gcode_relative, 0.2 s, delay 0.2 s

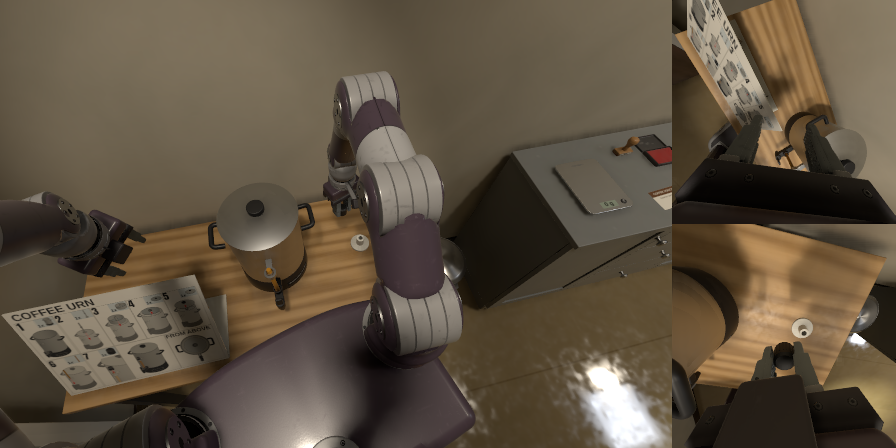R 456 -300 195, -3 1 -100, 11 -99 -2, 28. L 429 193 427, 31 0 -95, 62 -76 20, 59. Base. Camera 2 -33 980, 45 -25 -86, -48 -88 0

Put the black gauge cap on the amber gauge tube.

T1 G91 G1 X-20.8 Y26.6 Z33.7 A-0.2 B0.3 C-1.3 S18.0
